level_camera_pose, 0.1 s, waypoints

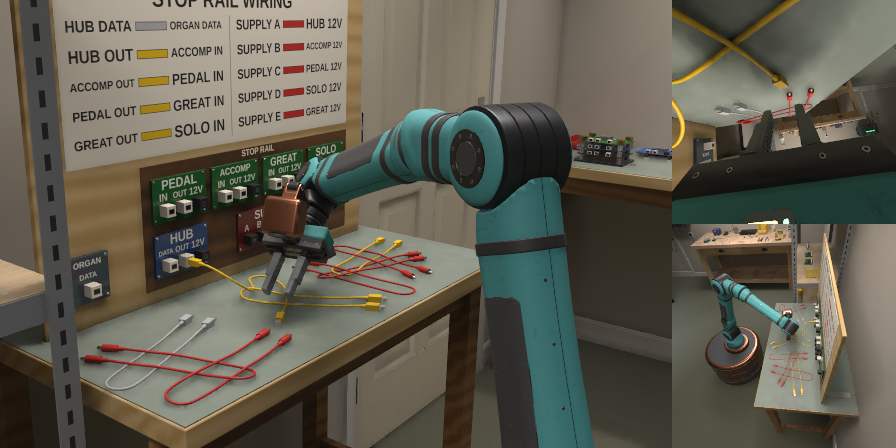R -90 456 1231, -31 64 -70, 92 0 -40, 31. Base. Camera 1374, 0 27 96, 100 -1 0
R477614558469564430592500460031 B500500500

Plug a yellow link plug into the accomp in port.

R478623559475564427595500468031
